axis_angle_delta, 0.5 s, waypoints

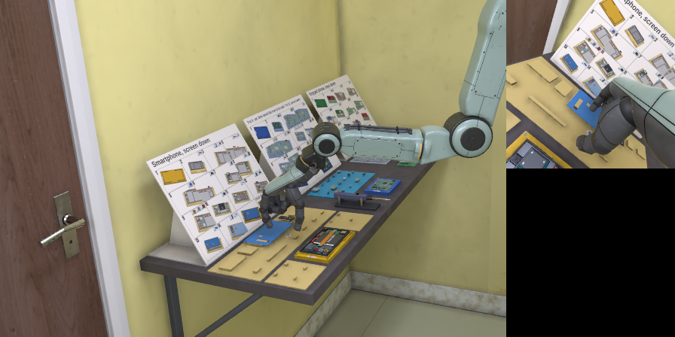R 592 245 52, 1 0 -100, 99 14 1, 38, tips 20 17 149, 19 95 150, 8 52 90, -13 48 80. Base. Camera -142 1501 649, 52 -80 -29, -85 -52 -9

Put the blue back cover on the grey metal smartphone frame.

position: 5.7 -1.7 -0.4; rotation: 0.03 -0.13 0.99 5.3; gripper: 3.8; thumb: 0.0 0.1 0.0; index: 0.0 0.0 0.0; middle: 0.0 0.0 0.0; ring: 0.0 0.0 0.0
base: 0.0 0.0 0.0
